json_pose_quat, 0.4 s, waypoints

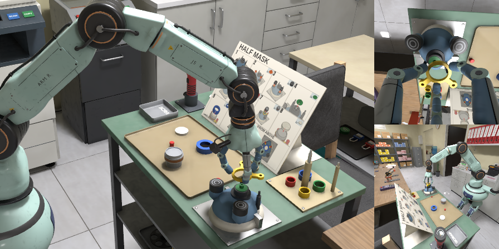R 492 -301 138, 8 -5 -100, 45 89 0, 49, tips 0 -29 146, 32 18 146, -27 16 146. Base. Camera -190 -1086 896, 46 72 -52, 85 -52 3
{"arm": {"position": [0.492, -0.301, 0.138], "rotation": [0.046, 0.229, 0.972, -0.013], "gripper": 0.049, "thumb": [0.000, -0.029, 0.146], "index": [0.032, 0.018, 0.146], "middle": [-0.027, 0.016, 0.146]}, "base": [0.000, 0.000, 0.000]}

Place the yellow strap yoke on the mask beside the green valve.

{"arm": {"position": [0.487, -0.310, 0.130], "rotation": [0.005, 0.252, 0.968, -0.003], "gripper": 0.034, "thumb": [0.000, -0.025, 0.145], "index": [0.026, 0.015, 0.145], "middle": [-0.023, 0.014, 0.145]}}
